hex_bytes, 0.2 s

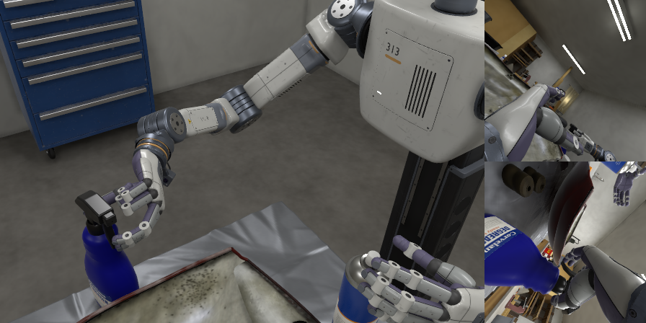R -211 520 503, -71 14 -69, 70 3 -71, 72, tips 15 3 125, 24 90 125, 6 90 126, -10 40 66, -21 39 59. L 185 427 365, -76 -16 63, 52 44 74, 96, tips 15 12 123, 21 -106 124, 4 -106 125, -13 -107 122, -28 -104 102. Camera 1588, 0 61 79, 100 -1 0

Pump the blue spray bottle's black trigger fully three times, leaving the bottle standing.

8008008008008008007FE8008418018007EC80E8007AD801800800800800800800800800800800800800000800800800800800800800800800800800800800800800
